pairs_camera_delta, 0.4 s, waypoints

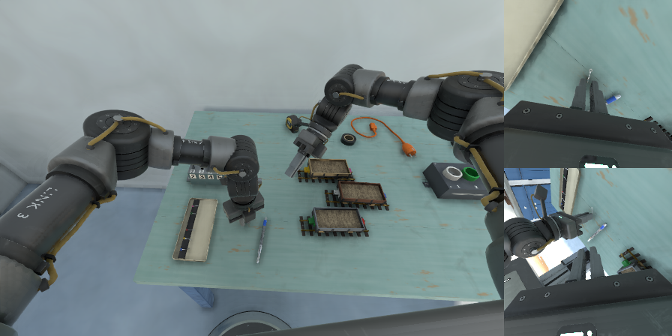R 113 13 633, -53 83 18, 48 12 87, 9. L -24 169 696, 0 65 76, 89 -35 30, 9. Base. Head -6 50. Camera 1486, 0 -64 -76

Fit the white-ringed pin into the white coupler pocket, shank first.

R: position x=+0 y=+0 z=+0 grip=+1 | L: position x=+0 y=+8 z=+10 grip=+1
